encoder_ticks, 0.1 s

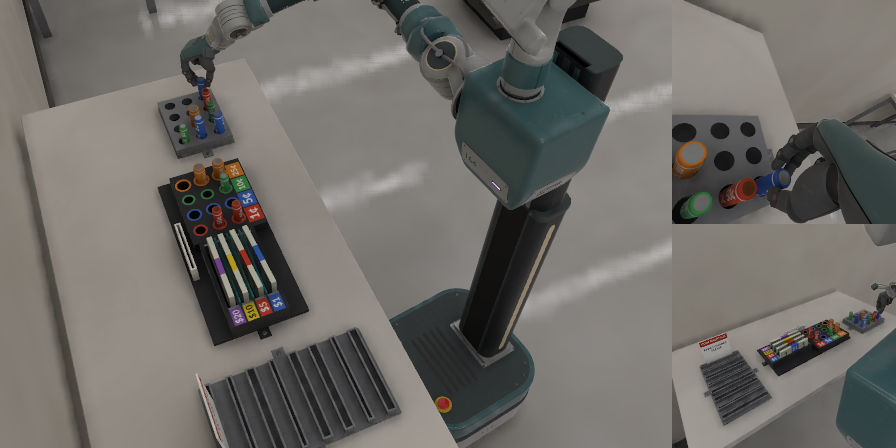R joints 54 100 -75 82 -110 41 -132, 393 -697 81, 0 -1 -100, 65 -76 1, 16, tips 15 30 125, 24 61 126, 6 62 126, -10 40 66, -21 39 59. Torso joints 704. Base. Camera 784 588 1179, -32 -52 -79, -86 51 1
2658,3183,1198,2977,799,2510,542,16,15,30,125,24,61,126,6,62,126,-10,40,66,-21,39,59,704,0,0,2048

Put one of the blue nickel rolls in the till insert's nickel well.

2658,3183,1198,2977,799,2510,542,0,16,45,120,23,54,123,6,55,123,-10,40,63,-21,39,56,704,0,0,2048
